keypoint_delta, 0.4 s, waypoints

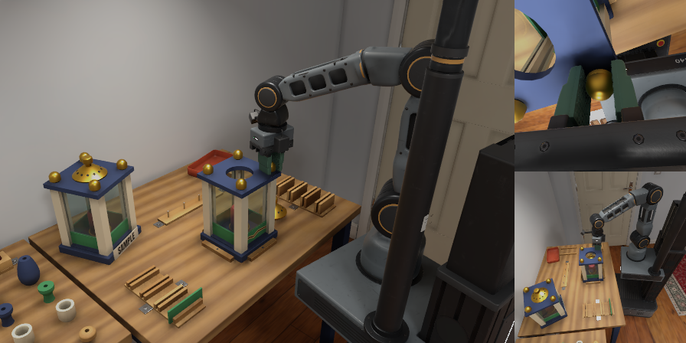R 45 515 979, 0 100 -1, 81 1 59, 24. Base. Camera 1516, 1 48 88, 100 -2 0

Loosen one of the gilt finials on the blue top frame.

R500500500487500491512501509 B500500500
